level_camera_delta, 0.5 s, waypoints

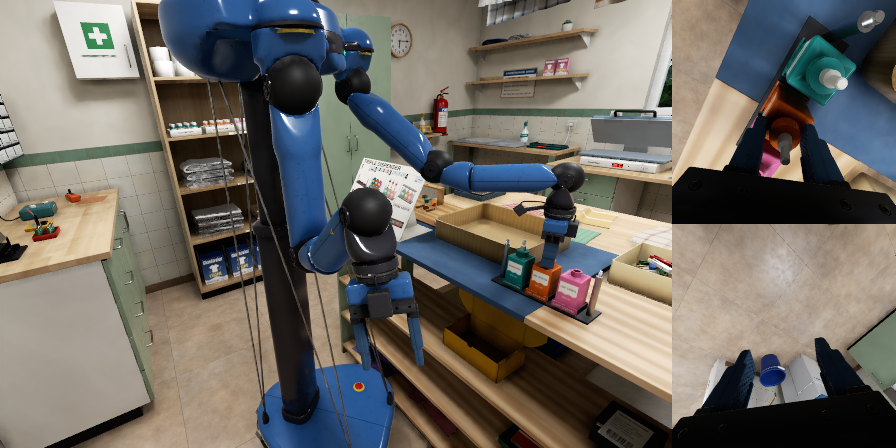R 65 374 392, 13 95 -29, 98 -18 -12, 69. L 548 440 785, 0 100 0, 60 0 80, 40. Base. Camera 555, -2 36 93, 100 5 0

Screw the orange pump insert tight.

R500500500 L500500500500381499500 B500500500
